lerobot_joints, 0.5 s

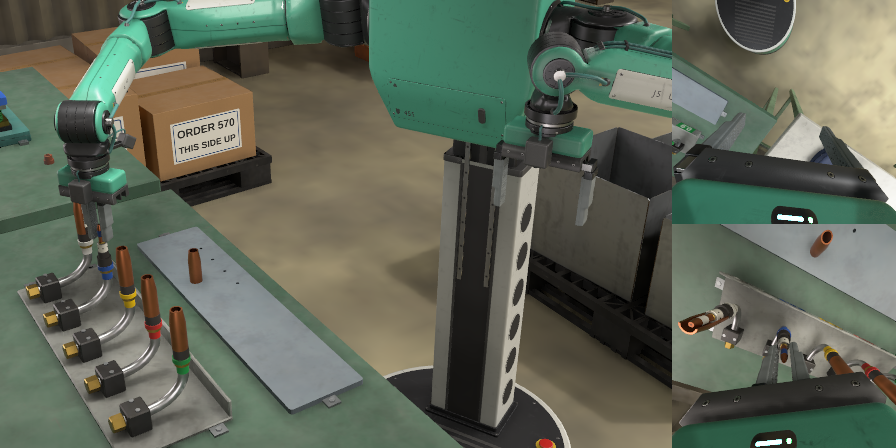R joints 78 65 -88 92 -95 81 -162, 592 -449 162, 0 0 -100, -17 98 0, 17. L joints 90 65 -76 130 99 -100 66, 426 281 331, 0 0 -100, 0 100 0, 110. Torso joints 737. Base. Camera 1501 606 884, -75 -47 -47, -52 85 -1
{"right_j1.pos": 78.4, "right_j2.pos": 64.7, "right_j3.pos": -88.2, "right_j4.pos": 92.4, "right_j5.pos": -95.3, "right_j6.pos": 81.2, "right_j7.pos": -162.1, "right_grip.pos": 16, "left_j1.pos": 89.9, "left_j2.pos": 65.2, "left_j3.pos": -76.3, "left_j4.pos": 130.3, "left_j5.pos": 98.8, "left_j6.pos": -100.4, "left_j7.pos": 66.0, "left_grip.pos": 100, "t1.pos": 736.5, "forward.pos": 0.0, "left.pos": 0.0, "turn_left.pos": 0.0}

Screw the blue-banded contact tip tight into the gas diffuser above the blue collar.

{"right_j1.pos": 78.7, "right_j2.pos": 64.7, "right_j3.pos": -88.6, "right_j4.pos": 92.5, "right_j5.pos": -95.3, "right_j6.pos": 81.2, "right_j7.pos": -119.8, "right_grip.pos": 0, "left_j1.pos": 89.9, "left_j2.pos": 65.2, "left_j3.pos": -76.2, "left_j4.pos": 130.3, "left_j5.pos": 98.8, "left_j6.pos": -100.4, "left_j7.pos": 66.0, "left_grip.pos": 100, "t1.pos": 736.2, "forward.pos": 0.0, "left.pos": 0.1, "turn_left.pos": 0.0}
